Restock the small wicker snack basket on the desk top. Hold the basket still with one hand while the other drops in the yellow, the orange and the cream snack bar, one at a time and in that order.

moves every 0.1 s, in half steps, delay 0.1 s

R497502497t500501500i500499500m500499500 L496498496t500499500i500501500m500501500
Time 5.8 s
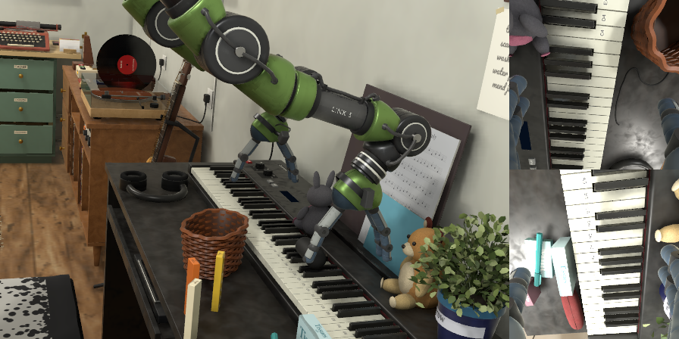C517 R553616526500600500594500533126t500425646i512574647m488574647e494530503 L518616630500600500405500467126t500575645i512426647m488426647e458530607

R493508504504502498500t500509500i500491500m500491500 L497504497497496497500t500491500i500509500m500509500
R485522516508506497500t500512500i500488500m500488500 L494512497493490496500t500488500i500512500m500512500
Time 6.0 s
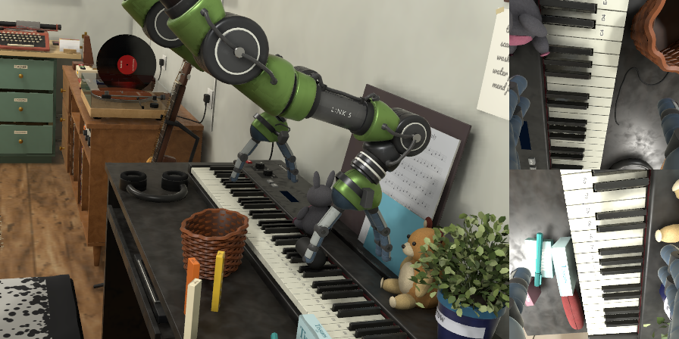C517 R553616526500600500594500533126t500426646i512573647m488573647e494530503 L517616630500600500406500467126t500574646i512427647m488427647e457530607

R473534529513512495500t500511499i500489499m500489499 L491522497487482493500t500489500i500511500m500511500
R459542538518516492500t500510499i500490499m500490499 L487528496481476491500t500489500i500511500m500511500
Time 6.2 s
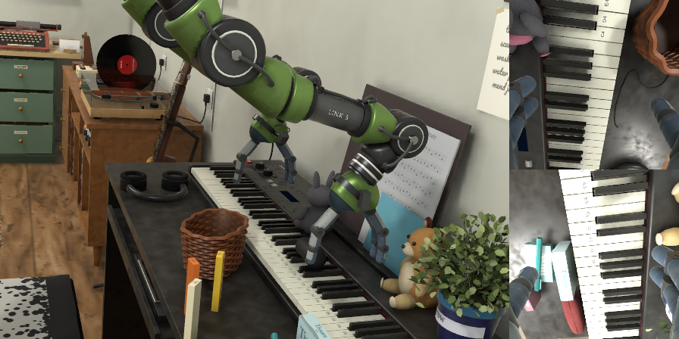C517 R553617527501600502595499532115t500433646i512565647m488565647e493531503 L517616630501600498406500465115t500567646i512435647m488435647e457530608

R443542543522520491500t500511500i500489500m500489500 L483530492478470488500t500489500i500511500m500511500
R428536545525522491500t500512500i500488500m500488500 L480530486476466485500t500489500i500511500m500511500
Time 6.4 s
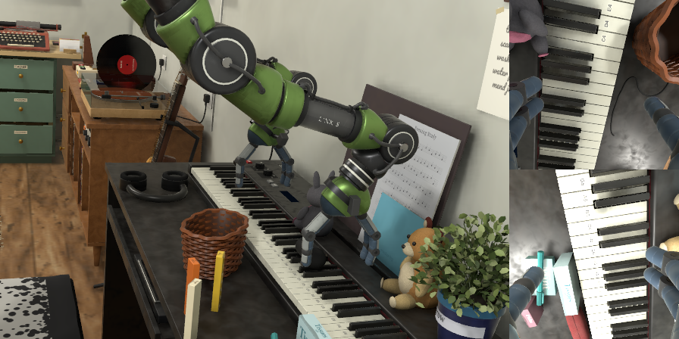C517 R549621531503600507596495526099t500441645i512557646m488557646e490534502 L517619630504600492409500458099t500559646i512443647m488443647e456531609

R416522542525522491500t500512500i500488500m500488500 L477526481474466484500t500489500i500511500m500511500
R409510541527520492500t500512500i500488500m500488500 L472520477473464482500t500489500i500511500m500511500
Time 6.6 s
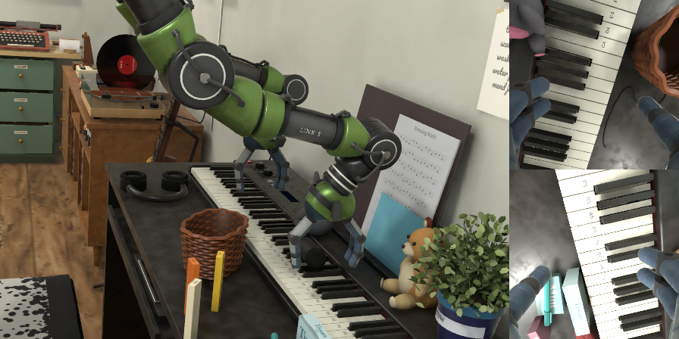C517 R543624536507599513598491520084t500449645i512550647m488550647e482540500 L515622629509599486414501449085t500552646i512449647m488449647e453533611

R406500535525520494500t500512500i500488500m500488500 L468514473474464481500t500489500i500511500m500511500
R405494531523518497500t500512500i500488500m500488500 L464510469474464481500t500489500i500511500m500511500
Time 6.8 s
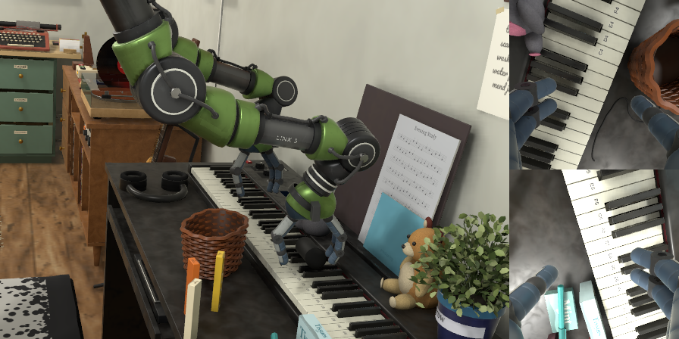C517 R536624539510597520598487513069t500456645i512543647m488543647e472546498 L513624627515597479420500441072t500545646i512456647m488456647e448536611

R405488528520516499500t500504500i500498500m500498500 L462506467474466481500t500489500i500512500m500512500
R405484525520514502500t500504500i500497500m500497500 L461502466474466481500t500488500i500512500m500512500
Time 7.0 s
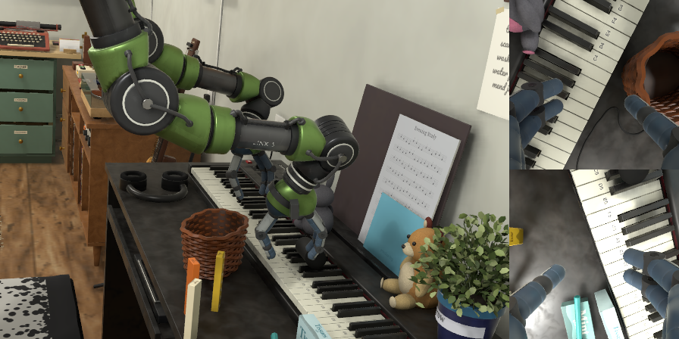C517 R528623542513596525599485507055t500463646i512536647m488536647e463551495 L511624625523594474426500433058t500538646i512463647m488463647e441542610

R407482523517512505500t500504500i500496500m500496500 L461500466474466481500t500498499i500501499m500501499
R407484520516510507500t500505500i500495500m500495500 L461500466475466482500t500494499i500504499m500504499
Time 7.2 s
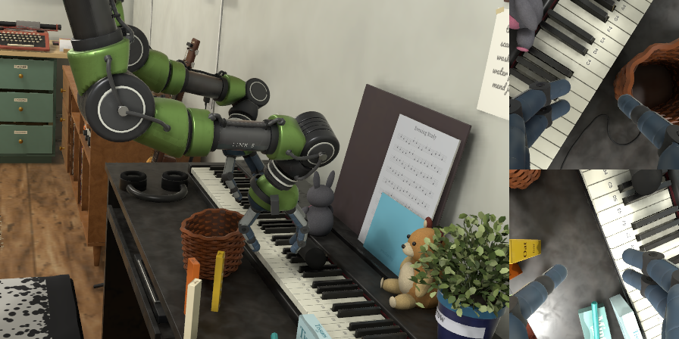C517 R520622545513595530599485502054t500464646i512536647m488536647e454554492 L508624622531590470433498426045t500531646i512469647m488469647e434546608

R410488517514508508500t500501500i500499500m500499500 L462498467477470484500t500495500i500505500m500505500
R416496514513506510500t500505499i500496499m500496499 L465498470478472485500t500495500i500504500m500504500
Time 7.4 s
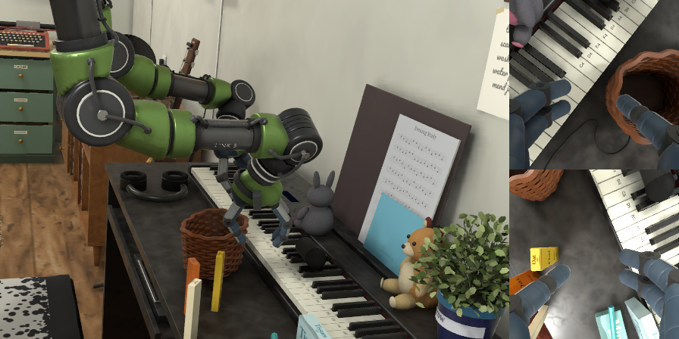C517 R512620547513594533599487499048t500467646i512533647m488533647e447555490 L505624620538587467440496420043t500530645i512470646m488470646e426550606

R424502511512504508500t500501500i500499500m500499500 L470498474480476486500t500500501i500501500m500501500
R434506509510504507500t500504500i500497500m500497500 L472500477481478488500t500495499i500503500m500503500
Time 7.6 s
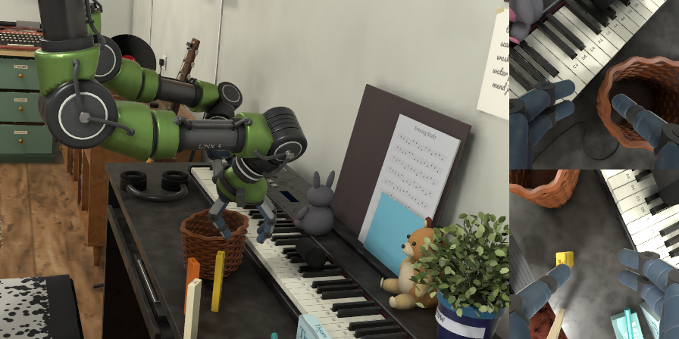C517 R505620548511593536599490496045t500469645i512531646m488531646e441556488 L502624618544583465447493416037t500527645i512473646m488473646e420552603

R445506506507504507500t500500501i500501500m500501500 L478500479486482489500t500499500i500500501m500500501
R455506504506502505500t500499500i500499500m500499500 L481500482488484492500t500495499i500503500m500503500
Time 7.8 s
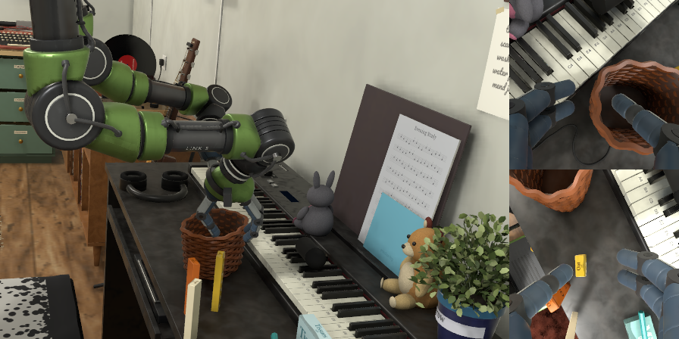C517 R500620550510592538600492495043t500470645i512530646m488530646e437557486 L500624616549579464452490413035t500525645i512474646m488474646e416554601

R468506502 L485500486493490493500t500501500i500501500m500501500
L491500492496494496500
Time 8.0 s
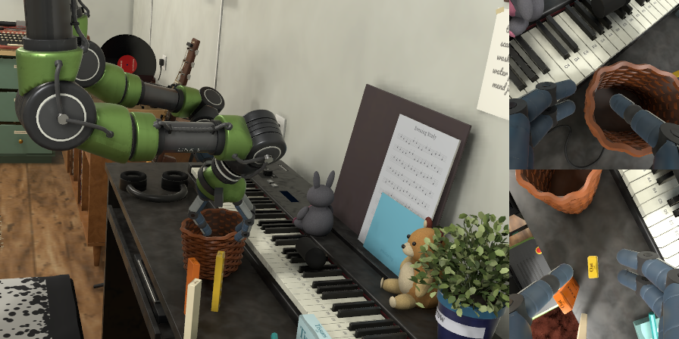C517 R497620550509592539600493494044t500470646i512531646m488531646e434557485 L499624615552577463454489412034t500525645i512474647m488474647e412555600

R493502499501500501500
R500502497
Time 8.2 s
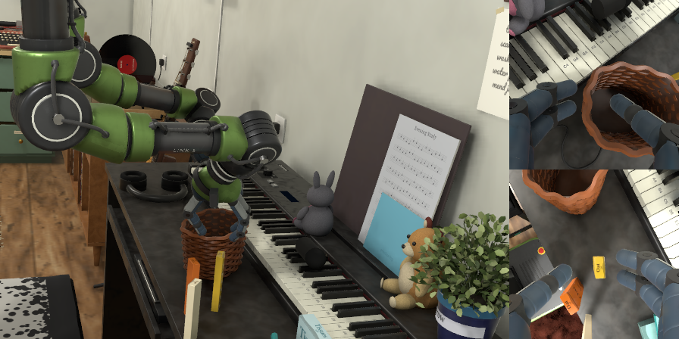C517 R494620550508591540600494494044t500469645i512530646m488530646e433557484 L498623614554576463456488411033t500525645i512475647m488475647e411555599

hold
R501502496
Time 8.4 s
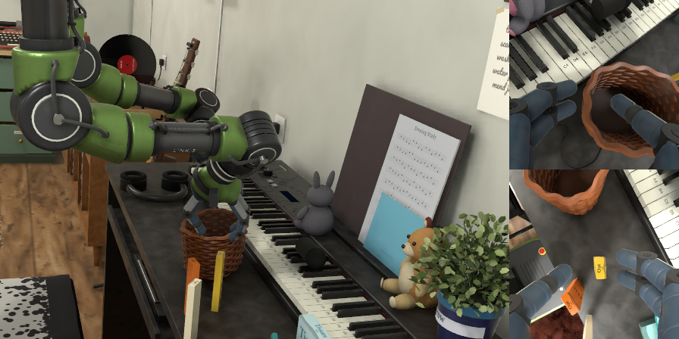C517 R494620551508591540600494494044t500469645i512530646m488530646e433557484 L498624614554576463457488411034t500526645i512475647m488475647e410555599

hold
hold
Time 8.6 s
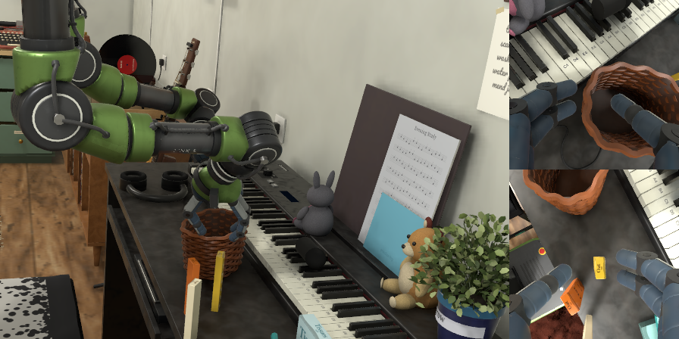C517 R495620551508591540600494494044t500469645i512530646m488530646e433557484 L498624614554576463456488411034t500526645i512475647m488475647e410555599

R500502494 L498502493
R500504494 L497502492
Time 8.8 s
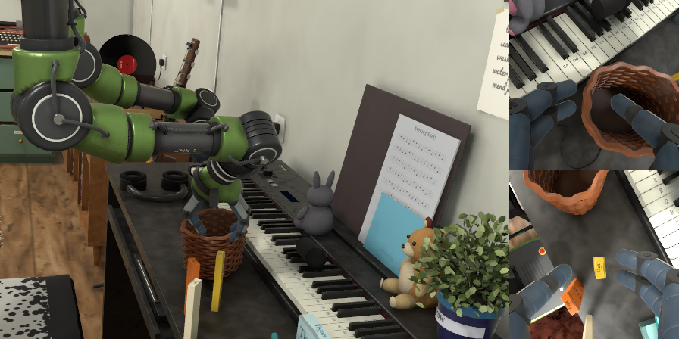C517 R494620551508591540600494494044t500469645i512530646m488530646e433557484 L498624614554576463456488411034t500526645i512475647m488475647e410555599

hold
R500504494
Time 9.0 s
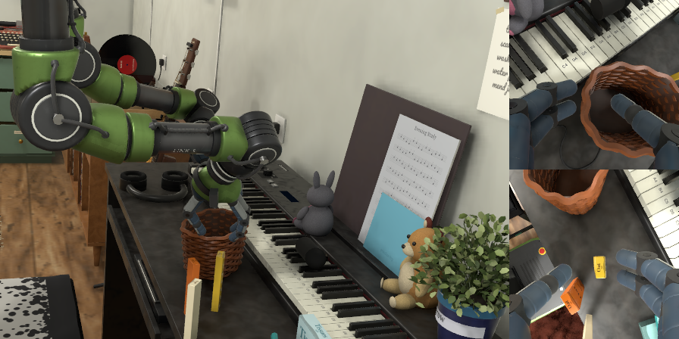C517 R494620550508591540600494494044t500469645i512530646m488530646e433557484 L498624614554576463456488411034t500526645i512475647m488475647e410555598

hold
hold
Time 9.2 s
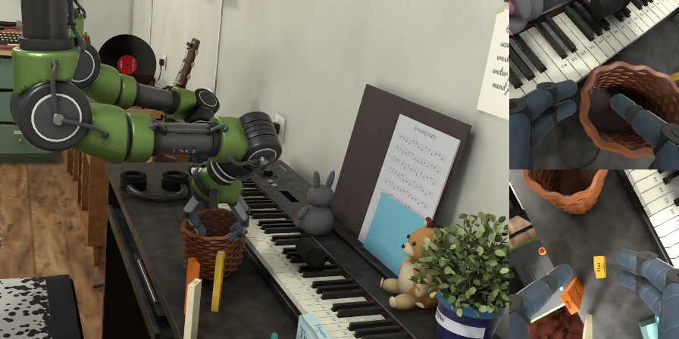C517 R494621550508591540600494494044t500469645i512530646m488530646e433557484 L498624614554576463456488411034t500526645i512475647m488475647e410555598

hold
R508524494501504499500t500505500i500495500m500495500 L507526496t500496500i500505500m500505500
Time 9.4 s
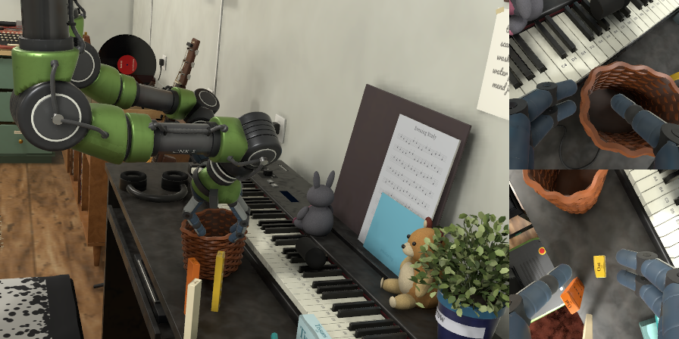C517 R494621550508591540600494494044t500469645i512530646m488530646e433557484 L498624614554576463456488411034t500526645i512475647m488475647e410555598

R514548494501506499500t500512500i500488500m500488500 L513552495501498501500
R515568492500508500500t500512500 L514574494t500496500i500505500m500505500
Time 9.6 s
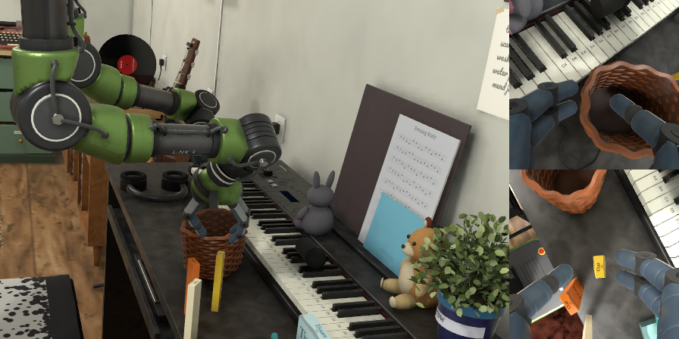C517 R495622550508591540600494493039t500471645i512527646m488527646e433557484 L498626614554576463456488411030t500524645i512477647m488477647e410555598

R511570494t500512500i500488500m500488500 L510578495t500496500i500505500m500505500
R505560494t500501500i500499500m500499500 L504566496t500496500i500505500m500505500
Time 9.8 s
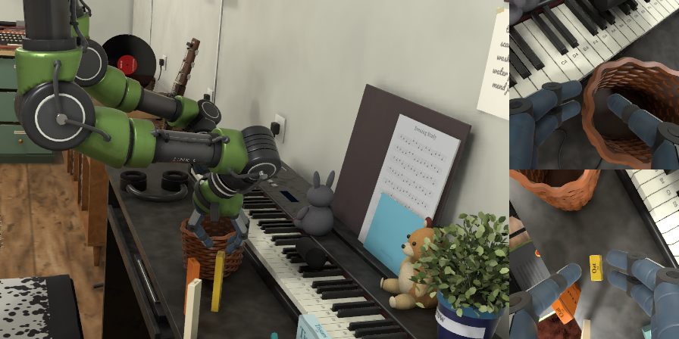C517 R496628550509591540599494491023t500480645i512520646m488520646e434557485 L500632613554576464457488411025t500522645i512480647m488480647e413554600

R501544496t500504498i500497499m500497499 L498546496t500496500i500505500m500505500
Rt500505500i500495500m500495500 L497524497t500496500i500505500m500505500
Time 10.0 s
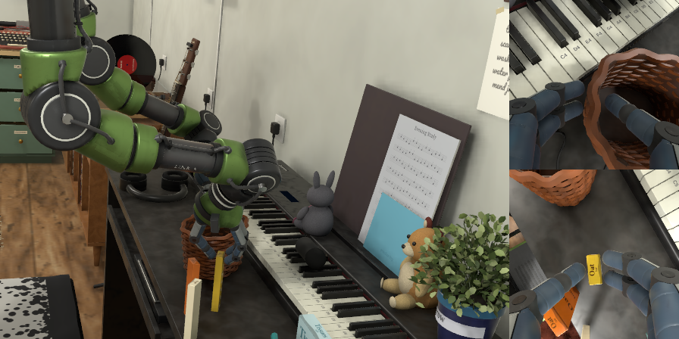C517 R497633550509591540599494490018t500482645i512517646m488517646e436557485 L500638613554576464457488410019t500519645i512483647m488483647e417553602

R498512496t500504500i500496500m500496500 Lt500496500i500505500m500505500
Rt500503501i500496501m500496501 Lt500496500i500505500m500505500
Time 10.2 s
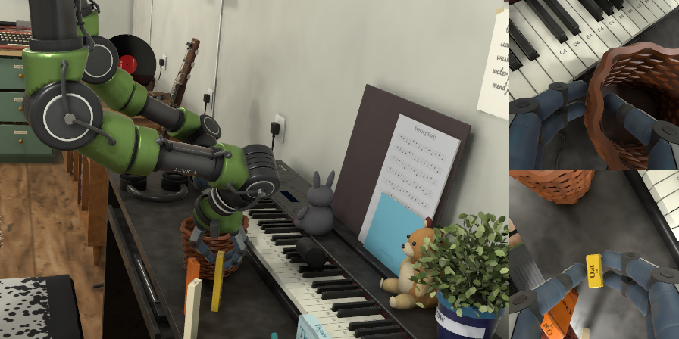C517 R497635550509591540599494490013t500485645i512515646m488515646e436557486 L500640613554576464457488410014t500517645i512486647m488486647e418553603

Rt500501500i500499500m500499500 L498500496t500496500i500506500m500506500
Rt500504498i500497498m500497498 Lt500496500i500506500m500506500
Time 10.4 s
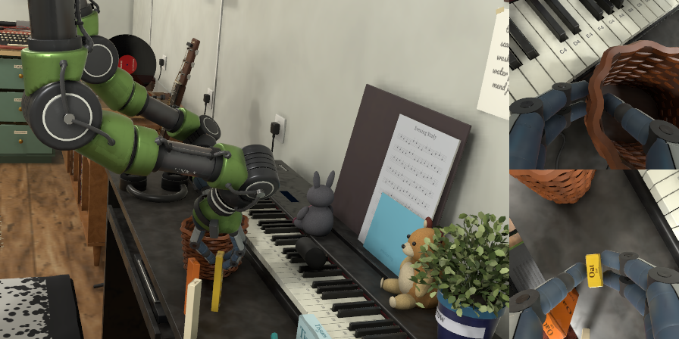C517 R497635549510591540599494490012t500485646i512514647m488514647e436557486 L500640613554576464457488410008t500514645i512488647m488488647e418552604

Rt500507496i500494497m500495497 Lt500496501i500506500m500506500
Lt500496501i500505500m500505500
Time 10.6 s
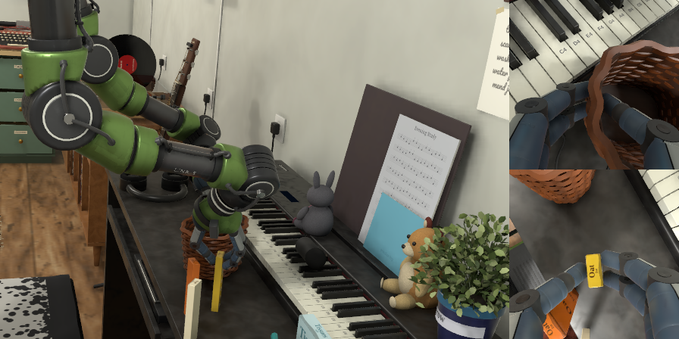C517 R497635549509591540599494490011t500486645i512514647m488514647e436557486 L500640613554576464457488410004t500512645i512491647m488491647e418553604

Rt500507497i500494498m500494498 Lt500499500i500501500m500501500
R499484501 Lt500497498i500503498m500504498
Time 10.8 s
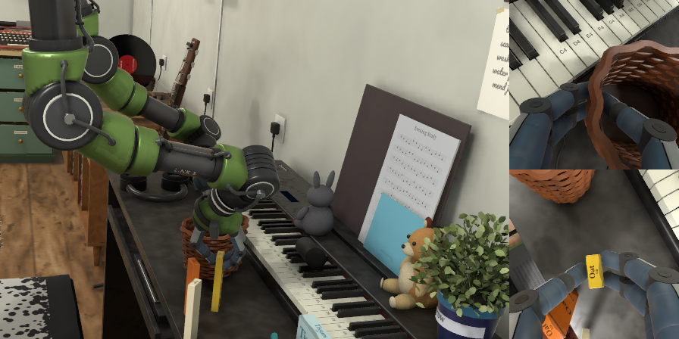C517 R497635549509591540599494490010t500487644i512514646m488514646e436557486 L500640613554576464457488410000t500511646i512494647m488493648e418553604

R497454509 Lt500494496i500505497m500506496
R494422527 Lt500492496i500506497m500508496
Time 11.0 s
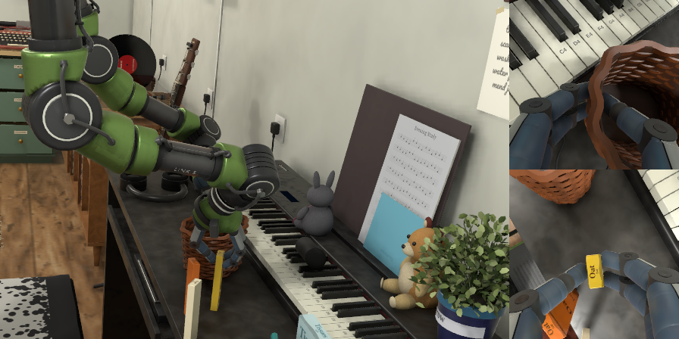C517 R497634550509591540599494490010t500487644i512514646m488514646e436557486 L500640613554576464457488410000t500511646i512494647m488493647e418553603

R486398550 Lm500507497
R481388573 Lt500492497
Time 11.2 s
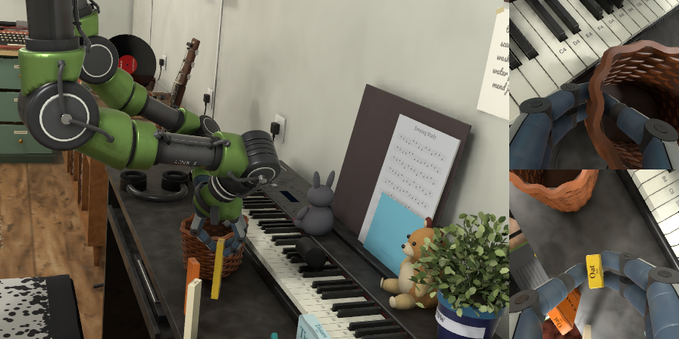C517 R496629551510591540599494490010t500487644i512514646m488513646e435557485 L500640613554576464457488410000t500510645i512495646m488494646e418553603

R476386587
R473392598
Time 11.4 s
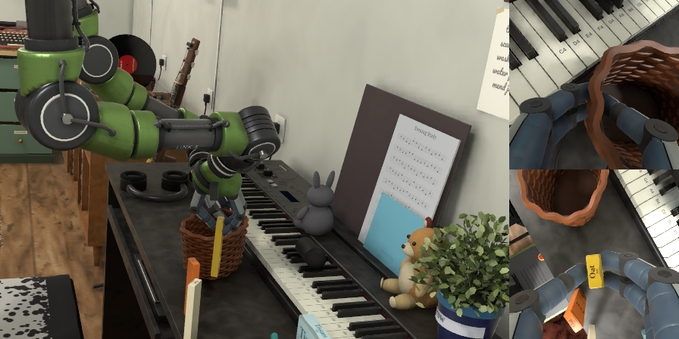C517 R495620557510591539599494490010t500487644i512514646m488513646e435557485 L500640613554576464457488410000t500510645i512495646m488494646e418553603

R472400606503500500500
R469436608
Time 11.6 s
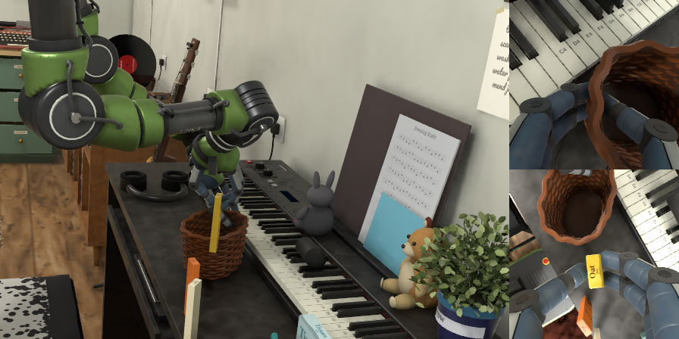C517 R492608567510591539599493490010t500487644i512514646m488513646e436557487 L500640613554576464457488410000t500510645i512495646m488494647e418553603

R471492607
R476554587
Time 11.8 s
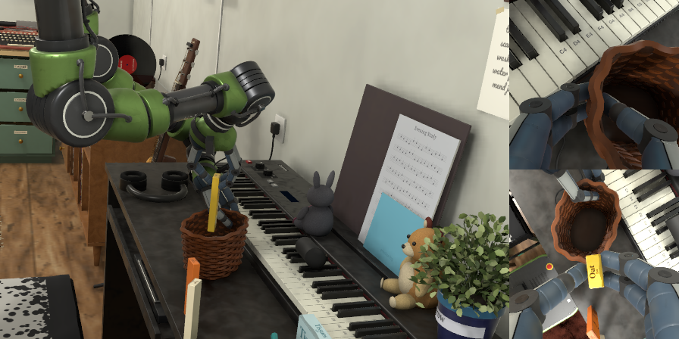C517 R491603574510591540599493490010t500487644i512514646m488513646e438556489 L500640613554576464457488410000t500510645i512495646m488494647e418553603

R483602559
R492626529
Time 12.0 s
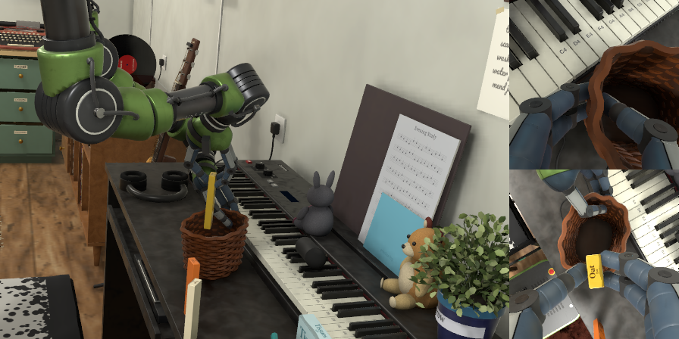C517 R488607584510591540599494490010t500487644i512514646m488513646e441556493 L500640613554576464457488410000t500510645i512495646m488494647e418553603

R497630509
R500614497
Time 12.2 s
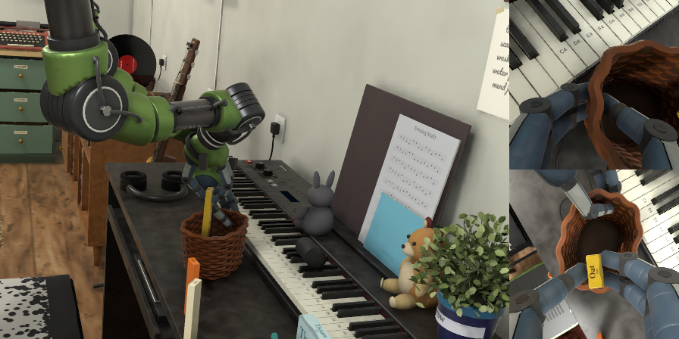C517 R487618587510591540599494490010t500487644i512514646m488513646e442555495 L500640613554576464457488410000t500510645i512495646m488494647e418553603

R500594494
R500566494
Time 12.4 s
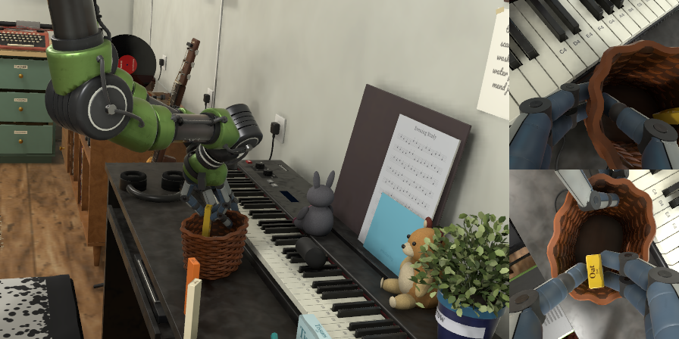C517 R488627587510591540599494490010t500487644i512514646m488513646e444555497 L500640613554576464457488410000t500510645i512495646m488494647e418553603

R501538496
hold
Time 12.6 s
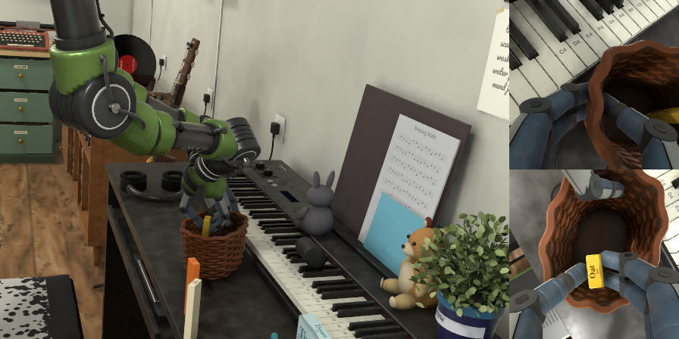C517 R488632587510591540599494490010t500487644i512514646m488513646e445555498 L500640613554576464457488410000t500510645i512495646m488494647e418553603

hold
hold
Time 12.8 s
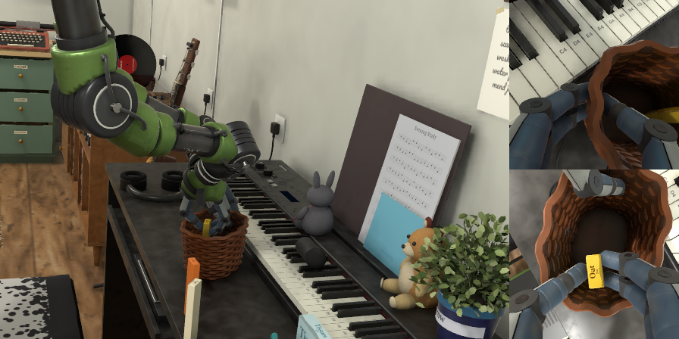C517 R488633587510591540599494490010t500487644i512514646m488513646e445555498 L500640613554576464457488410000t500510645i512495646m488494647e418553603

R498500496t500505499i500495499m500496499
R498498496t500502500i500498500m500499500
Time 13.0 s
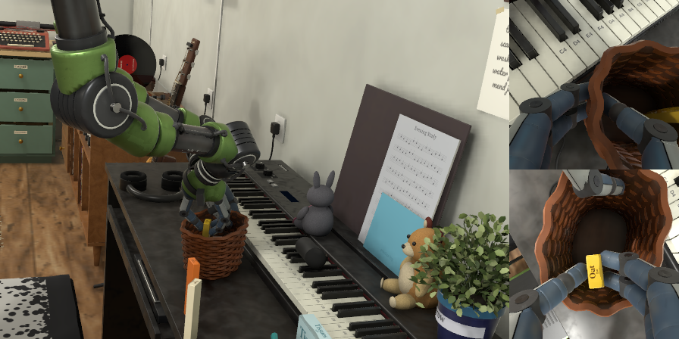C517 R488633587510591540599494490010t500487644i512514646m488513646e445555498 L500640613554576464457488410000t500510645i512495646m488494647e418553603

R500492497t500499500i500501500m500501500
R500482497t500498500i500502500m500502500
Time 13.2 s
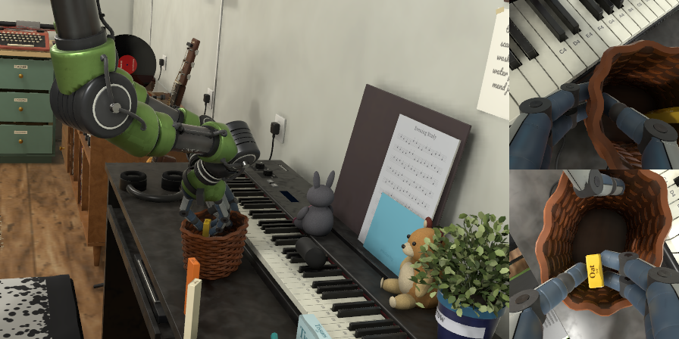C517 R488633587510591540599494490011t500486645i512514647m488514646e445555498 L500640613554576464457488410000t500510645i512495646m488494647e418553603

R500454497t500497499i500503499m500503499
R498428490499502499500t500496500i500504500m500504500
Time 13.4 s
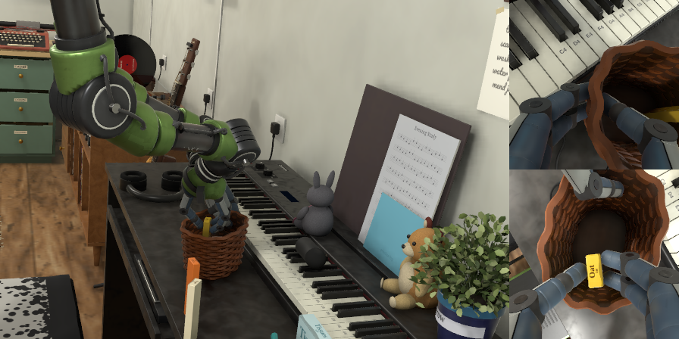C517 R488632587510591540599494490013t500485645i512515647m488515646e445555498 L500640613554576464457488410000t500510645i512495646m488494647e418553603

R497414462493518502500t500487500i500512500m500512500
R495418429486538503500t500480501i500520501m500520501
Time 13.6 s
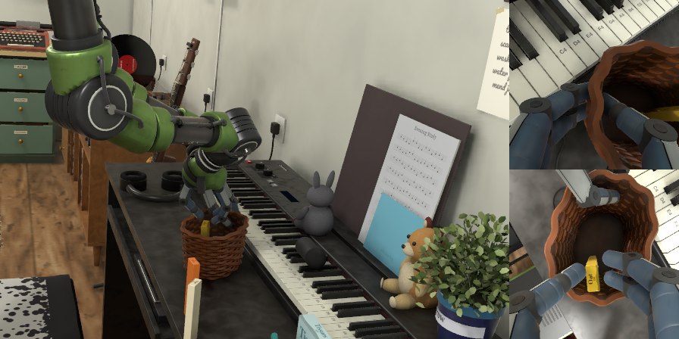C517 R488625587511591540599493489019t500482644i512518646m488518646e444555497 L500640613554576464457488410000t500510645i512495646m488494647e418553603

R494442401480558509500t500482501i500518500m500518500
R492466388475570512500
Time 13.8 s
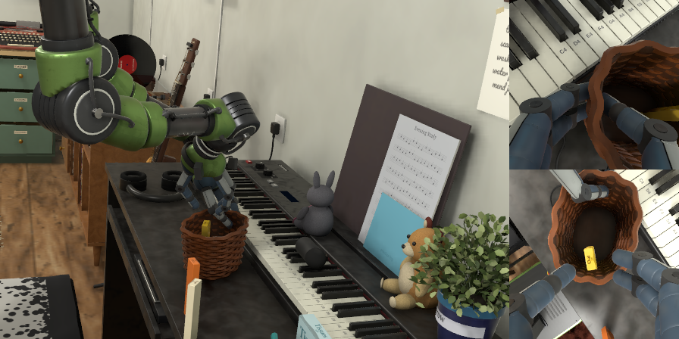C517 R487618581514593535597494478044t500469645i512530647m488530647e440556492 L500640613554576464457488410000t500510645i512495646m488494647e418553603

R492488386475578515500t500495500m500505500
R494498390475580518500
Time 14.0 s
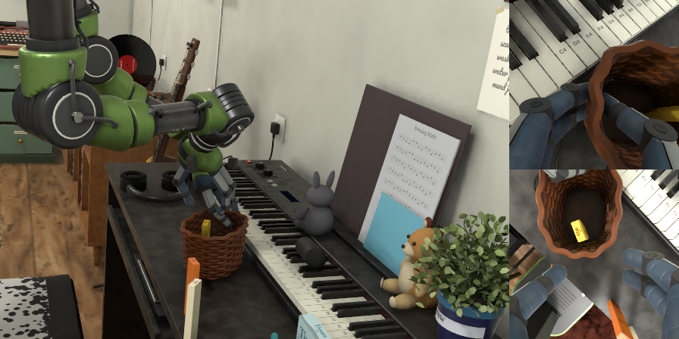C517 R487616571516595525591495459057t500463646i512537647m488537646e435557487 L500640613554576464457488410000t500510645i512495646m488494647e418553603

R494508393478580520500
R497514393479578522500
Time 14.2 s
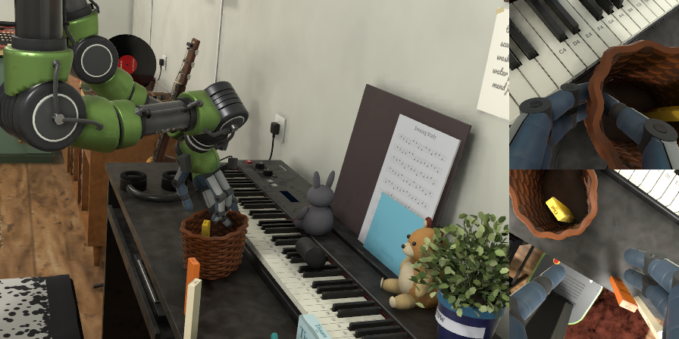C517 R486615562516598515580496440059t500461645i512538646m488538647e430557482 L500640613554576464457488410000t500510645i512495646m488494647e418553603

R497524395484572523500
R497532401487564523500
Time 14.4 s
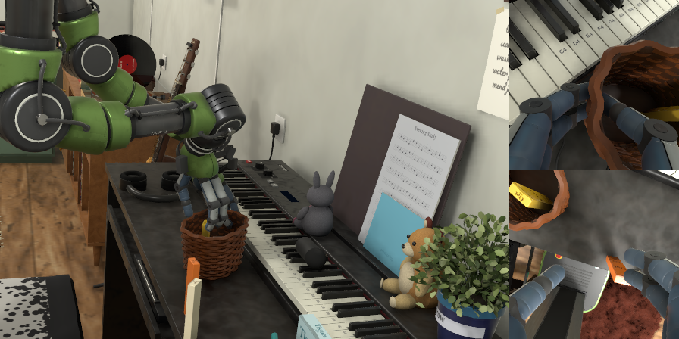C517 R486617553511599506565497424059t500461645i512538646m488538647e426557479 L500640613554576464457488410000t500510645i512495646m488494647e418553603

R496542417491552519500
R498546438493538513500
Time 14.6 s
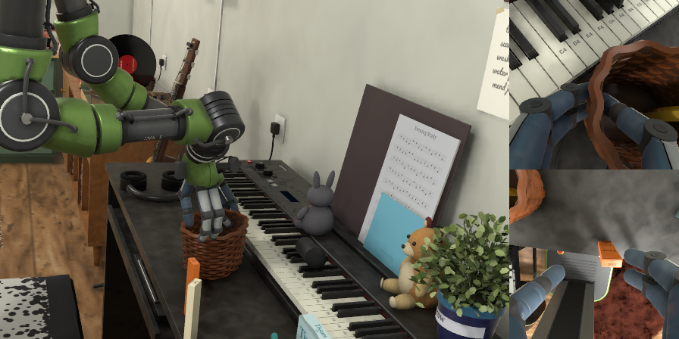C517 R485619546505600501550498413059t500461645i512538646m488538647e422556477 L500640613554576464457488410000t500510645i512495646m488494647e418553604

R497536462496522507500
hold
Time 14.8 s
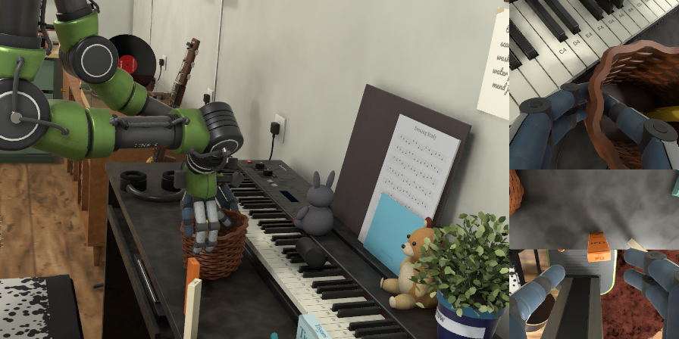C517 R485623541501600499540499409059t500461645i512538646m488538647e420556476 L500640613554576464457488410000t500510645i512495646m488494647e418553604

hold
R500504494 Li500504499
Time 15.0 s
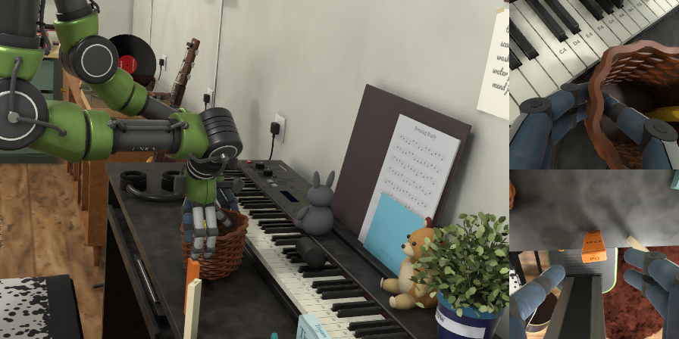C517 R485624540500600499538499408059t500461645i512538646m488538647e419556476 L500640613554576464457488410000t500510645i512495646m488494647e418553604

hold
hold
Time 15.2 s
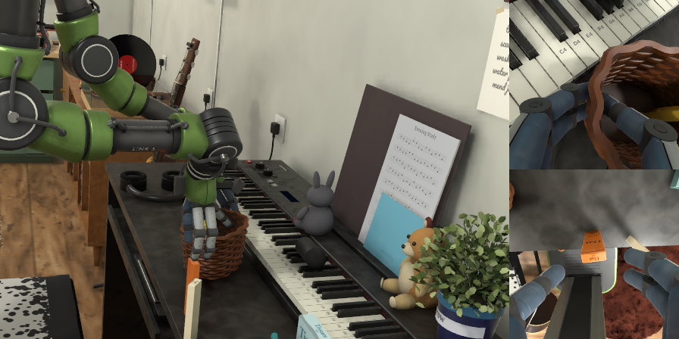C517 R485624540501600499538499408059t500461645i512538646m488538647e419556476 L500640613554576464457488410000t500510645i512495646m488494647e418553604

hold
R503502497500484500500
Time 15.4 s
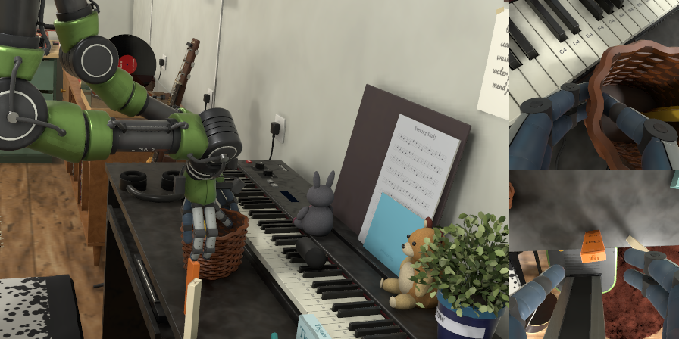C517 R484624540501600499538498408059t500461645i512538646m488538647e419556476 L500640613554576464457488410000t500510645i512495647m488494647e418553604

R504502498500468500500
R506502500499458499500
